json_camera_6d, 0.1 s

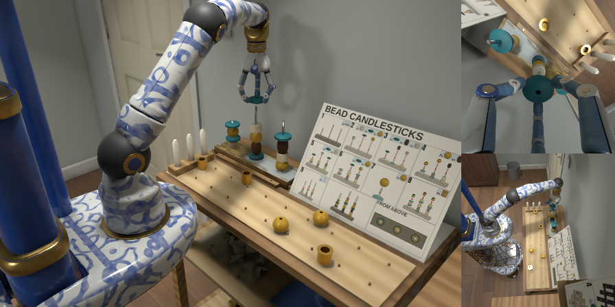R 84 -183 1242, 3 88 47, -79 -26 55, 47, tips 0 -32 147, 27 16 146, -28 16 146. Base. Camera 688, -4 -88 -47
{"arm": {"position": [0.084, -0.183, 1.242], "rotation": [-0.609, 0.387, -0.693, -0.793, -0.263, 0.550], "gripper": 0.047, "thumb": [0.000, -0.032, 0.147], "index": [0.027, 0.016, 0.146], "middle": [-0.028, 0.016, 0.146]}, "base": [0.000, 0.000, 0.000]}

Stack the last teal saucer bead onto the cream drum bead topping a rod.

{"arm": {"position": [0.083, -0.182, 1.247], "rotation": [-0.609, 0.393, -0.689, -0.793, -0.259, 0.552], "gripper": 0.033, "thumb": [0.000, -0.022, 0.144], "index": [0.016, 0.009, 0.143], "middle": [-0.017, 0.009, 0.142]}, "base": [0.000, 0.000, 0.000]}
